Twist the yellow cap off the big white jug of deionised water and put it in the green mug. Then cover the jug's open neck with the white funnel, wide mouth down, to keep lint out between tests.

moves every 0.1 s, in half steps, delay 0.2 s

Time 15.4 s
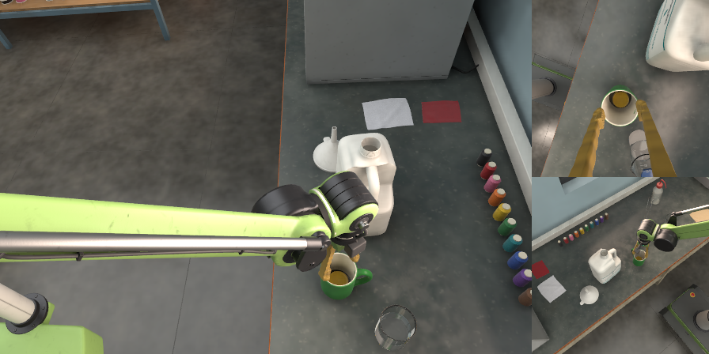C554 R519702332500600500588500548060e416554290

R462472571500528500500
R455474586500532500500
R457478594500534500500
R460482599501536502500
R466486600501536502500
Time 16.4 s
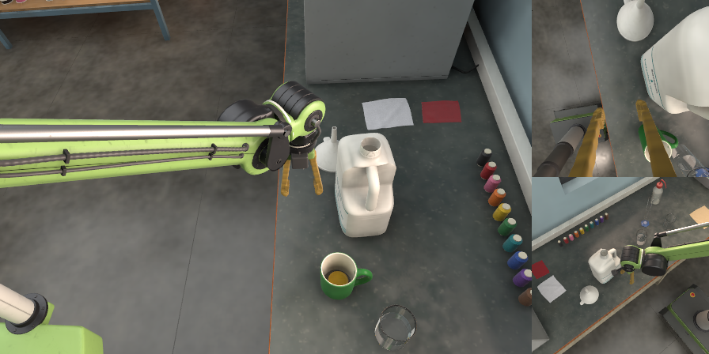C554 R503691377501600499600499492060e406553304

R511490605502536499500
R522492600502534499500
R537492597503534500500
R545492591503534500500
R558496582502534499500
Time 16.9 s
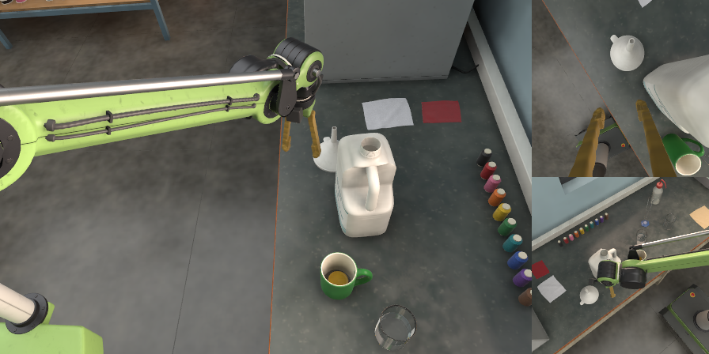C554 R506689405500600499592500460060e411562318

R568498572502534499500
R568504555502530499500
R562510539503526498500
R543514523503520498500
R527514510502512499500
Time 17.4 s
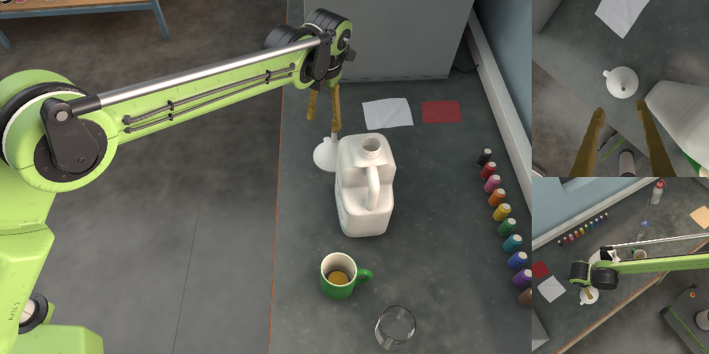C554 R523689424499600499575500434060e422580331

R513512505500506497500
R506506501
R500500500502502499500
hold
hold
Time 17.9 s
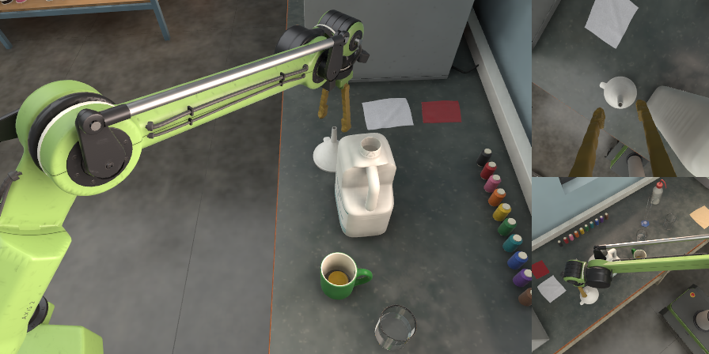C554 R529692427500600500570500428060e427587335

hold
R498510501500500500480
R500524503
R501534504
R500536503
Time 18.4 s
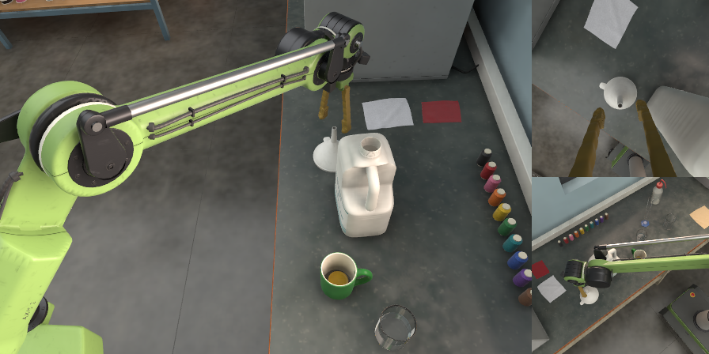C554 R529694427500600500569500428060e427587335

R498536501
R500534500
R500526500
R498516501
R496508501
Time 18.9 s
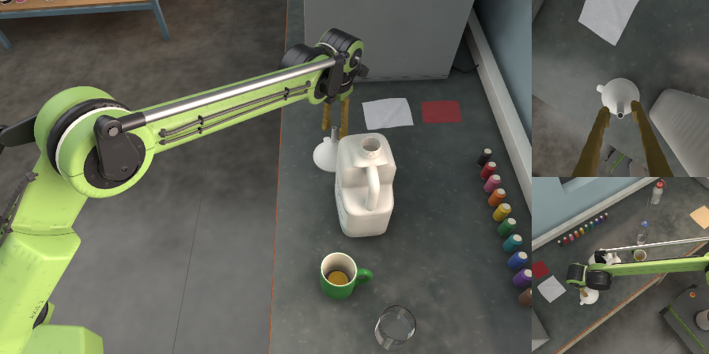C554 R529703427500600500569500428040e429592337

hold
hold
hold
R498498501500500500460
hold
hold
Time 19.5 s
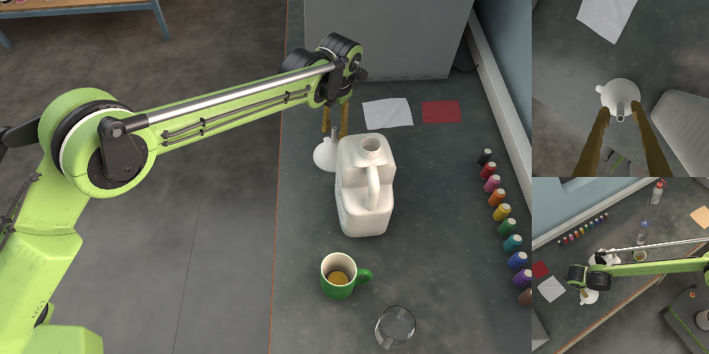C554 R529706427500600500569500428040e430593337

hold
hold
hold
hold
hold
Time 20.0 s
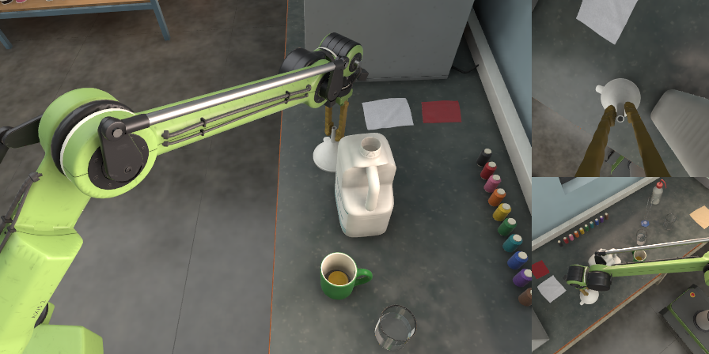C554 R529706427500600500569500428016e430593337

hold
hold
R497488500
R497472500
R498450501
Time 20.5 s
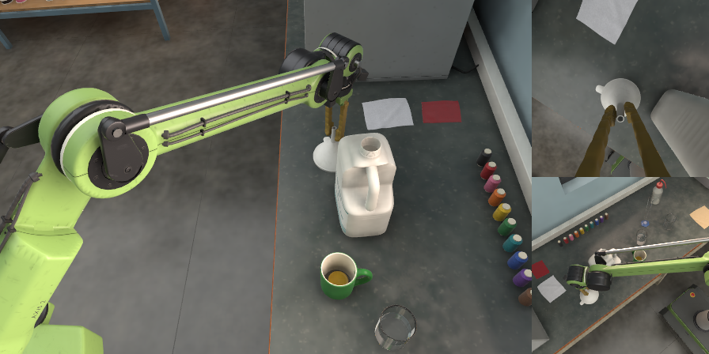C554 R529706427500600500569500428016e430593337

R500432503499502498500
R501414504499504498500
R500400507500504500500
R502392506502506499500
R503390505502506499500
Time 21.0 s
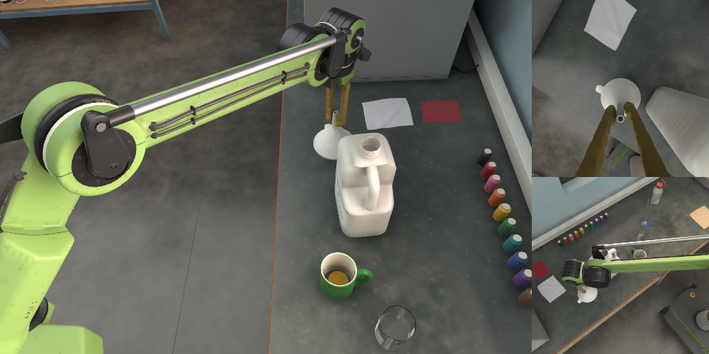C554 R530689428500600500568500426016e428588335

R504388499500506500500
R508388494500506500500
R510390483502506499500
R510392473502506499500
R512396458500506500500
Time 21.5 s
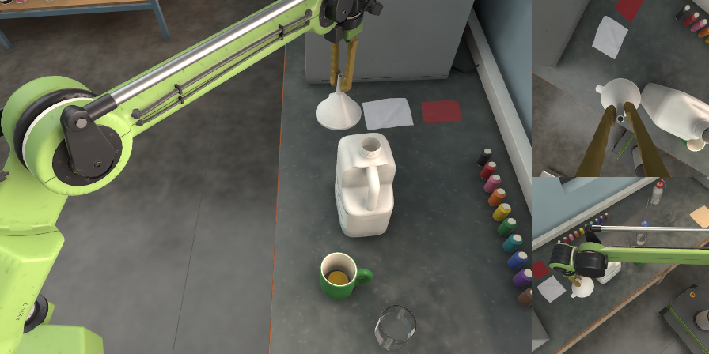C554 R532659428500600500564500423016e425584333

R514406444500506500500
R517422427500506500500
R518436411499506498500
R518456404499506498500
R518472397500506500500
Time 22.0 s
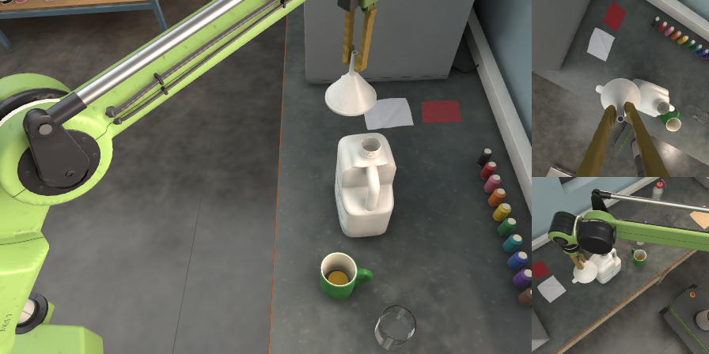C554 R536635413500600500559501419016e424576324

R516488401
R513500415498504501500
R509508433497504500500
R507510451
R501506470499502498500
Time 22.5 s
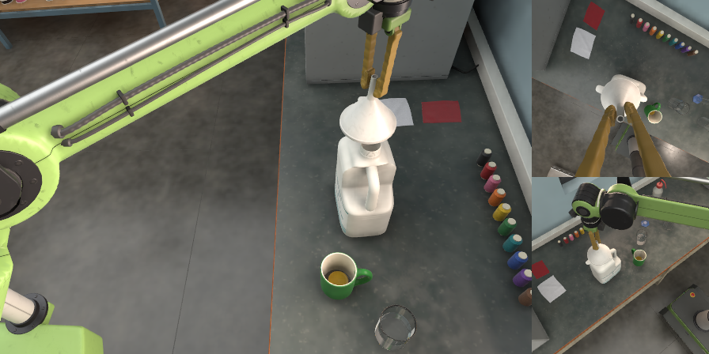C554 R540632388500600501555501417016e420563310

R500504486
hold
hold
hold
hold
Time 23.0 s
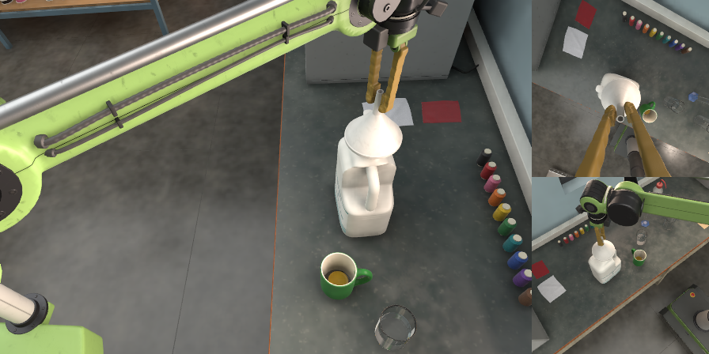C554 R541633382501600500554500416016e418561306

R497512500
R497528500
R499538498
R498542501
R498542501
